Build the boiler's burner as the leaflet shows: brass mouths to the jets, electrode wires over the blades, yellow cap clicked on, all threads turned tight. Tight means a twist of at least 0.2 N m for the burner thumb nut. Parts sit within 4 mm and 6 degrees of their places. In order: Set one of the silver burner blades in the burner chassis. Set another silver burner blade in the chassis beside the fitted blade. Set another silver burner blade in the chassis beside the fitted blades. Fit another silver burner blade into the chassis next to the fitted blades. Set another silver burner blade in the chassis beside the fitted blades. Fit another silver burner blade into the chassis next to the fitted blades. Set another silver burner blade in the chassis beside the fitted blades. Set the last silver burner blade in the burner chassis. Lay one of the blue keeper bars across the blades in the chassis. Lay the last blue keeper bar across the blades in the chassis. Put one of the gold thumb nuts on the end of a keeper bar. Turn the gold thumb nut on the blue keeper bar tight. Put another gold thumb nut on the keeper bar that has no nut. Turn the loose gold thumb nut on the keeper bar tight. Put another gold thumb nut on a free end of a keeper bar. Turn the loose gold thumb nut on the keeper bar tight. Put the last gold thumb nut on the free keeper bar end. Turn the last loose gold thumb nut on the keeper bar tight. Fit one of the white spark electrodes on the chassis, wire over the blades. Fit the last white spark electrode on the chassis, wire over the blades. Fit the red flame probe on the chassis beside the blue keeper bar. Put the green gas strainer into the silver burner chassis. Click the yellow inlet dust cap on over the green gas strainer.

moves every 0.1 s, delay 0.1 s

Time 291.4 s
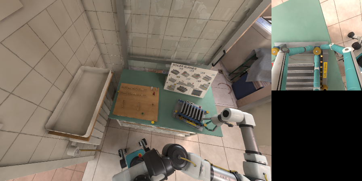C560 R651732297500600500414500449027t500481699i519509699m483510699e637660208

R499488499t500499500i500501500
R499487499
R499490499t500499501m500500501
hold
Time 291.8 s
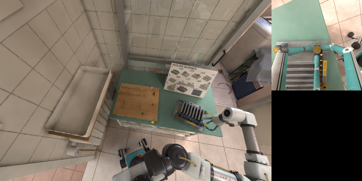C560 R651729297500600500414500449030t500479699i519510699m481510699e637659208

hold
hold
hold
R498497500500483500500t500506500i496498501m506497500e501503503
R498496499500465500500t500511500i491495501m510495500
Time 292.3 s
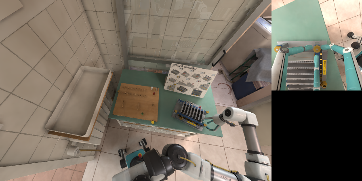C560 R651728297500600500414500449030t500478700i519510699m481511700e637658208

R498497499500446500500t500504499i496498499m505497499e501501503
R499498499500435500500t500510497i488493496m512493496e501500502
R499499499500429500500t500501500i498499500m501499500e501501503
R499499500500426500500t500507499i492496498m507496498
